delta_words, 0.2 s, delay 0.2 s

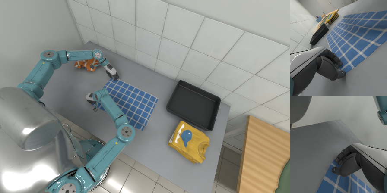R -307 896 414, 0 100 0, -89 0 45, 18, tips 15 30 124, 21 63 126, 4 63 125. L -197 896 646, 1 100 0, -89 0 45, 18, tips 15 -30 124, 21 -63 126, 4 -63 126. Base. Camera 1692, 6 88 47, 100 -7 0

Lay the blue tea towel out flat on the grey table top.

R right 5 down 3 near 2 tipaway 0 close 15t500507500i500491500m500492500 L right 4 down 3 near 2 tipaway 0 close 14t500493500i500509500m500508500 B500500500
